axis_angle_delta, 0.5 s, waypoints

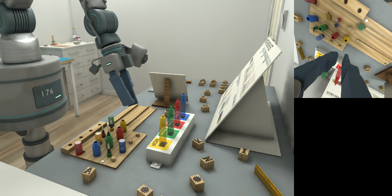R 609 -80 104, 39 -6 -92, -19 97 -14, 16. Base. Camera 915 -613 336, -40 85 -34, 91 42 -2

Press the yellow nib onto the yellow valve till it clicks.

position: -5.6 -1.9 -1.4; rotation: 0.37 0.83 0.42 30.1
base: 0.0 0.0 0.0
